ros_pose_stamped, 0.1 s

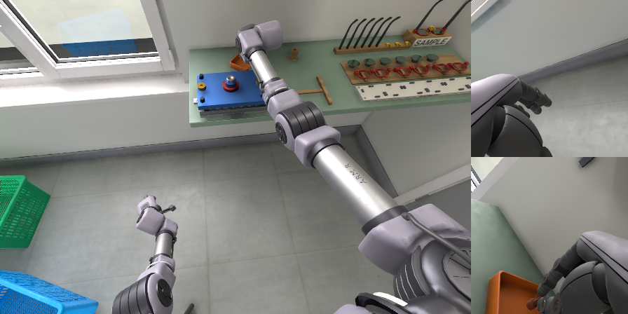R 782 -543 887, 29 -27 -92, 94 -11 33, 0, tips 14 39 124, 21 53 126, 5 45 63, -12 43 56, -28 40 51. L 616 79 478, 0 0 -100, -100 0 0, 96, tips 15 12 123, 26 -105 124, 5 -106 125, -16 -106 122, -40 -102 103. Base. Camera 212 -41 1384, 39 -31 -87, -62 -78 0
right_pose: {position: {x: 0.7823, y: -0.5433, z: 0.8873}, orientation: {x: 0.746, y: 0.635, z: 0.024, w: 0.199}}
right_gripper: {position: 0.0000}
right_thumb: {thumb_x: 0.0138, thumb_y: 0.0389, thumb_z: 0.1240}
right_index: {index_x: 0.0209, index_y: 0.0527, index_z: 0.1256}
right_middle: {middle_x: 0.0050, middle_y: 0.0447, middle_z: 0.0627}
right_ring: {ring_x: -0.0118, ring_y: 0.0429, ring_z: 0.0560}
right_little: {little_x: -0.0276, little_y: 0.0397, little_z: 0.0513}
left_pose: {position: {x: 0.6162, y: 0.0788, z: 0.4783}, orientation: {x: 0.707, y: -0.707, z: 0.000, w: 0.000}}
left_gripper: {position: 0.0960}
left_thumb: {thumb_x: 0.0151, thumb_y: 0.0120, thumb_z: 0.1231}
left_index: {index_x: 0.0259, index_y: -0.1054, index_z: 0.1244}
left_middle: {middle_x: 0.0050, middle_y: -0.1062, middle_z: 0.1253}
left_ring: {ring_x: -0.0161, ring_y: -0.1063, ring_z: 0.1217}
left_little: {little_x: -0.0397, little_y: -0.1021, little_z: 0.1032}
base: {forward: 0.0000, left: 0.0000, turn_left: 0.000}

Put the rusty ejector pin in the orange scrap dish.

right_pose: {position: {x: 0.7829, y: -0.5426, z: 0.8863}, orientation: {x: 0.746, y: 0.635, z: 0.024, w: 0.199}}
right_thumb: {thumb_x: 0.0188, thumb_y: 0.0499, thumb_z: 0.1210}
right_index: {index_x: 0.0200, index_y: 0.0407, index_z: 0.1204}
right_middle: {middle_x: 0.0050, middle_y: 0.0448, middle_z: 0.0628}
right_ring: {ring_x: -0.0117, ring_y: 0.0430, ring_z: 0.0560}
right_little: {little_x: -0.0274, little_y: 0.0398, little_z: 0.0512}
left_thumb: {thumb_x: 0.0150, thumb_y: 0.0119, thumb_z: 0.1231}
